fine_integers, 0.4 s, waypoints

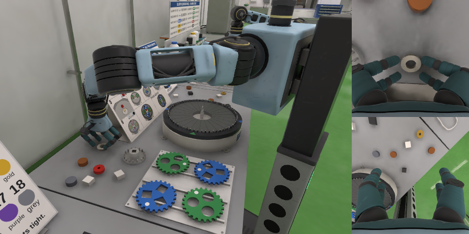R 343 -331 224, 0 0 -100, -50 -86 0, 112, tips 19 -66 131, 19 66 131, -19 66 131, -19 -66 131. L 474 383 2, -1 0 -100, 93 37 -1, 35, tips 19 26 110, 19 -25 110, -19 -25 110, -19 25 110. Base. Camera -170 751 503, 55 -69 -47, -77 -64 3
34272,-33068,22441,30324,-8176,29,11170,1857,-6589,13114,1857,6580,13117,-1857,6572,13120,-1857,-6573,13120,47353,38253,241,-17595,-25999,95,3470,1858,2562,10990,1857,-2529,11000,-1857,-2528,10999,-1857,2512,10997,0,0,0

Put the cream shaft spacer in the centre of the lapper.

34261,-33061,22446,30332,-8179,20,11170,1857,-6583,13116,1857,6567,13123,-1857,6567,13123,-1857,-6567,13122,47327,38327,-1535,-17584,-26012,75,3469,1858,2483,11011,1857,-2533,11009,-1857,-2533,11009,-1857,2515,11006,-5,-5,-1
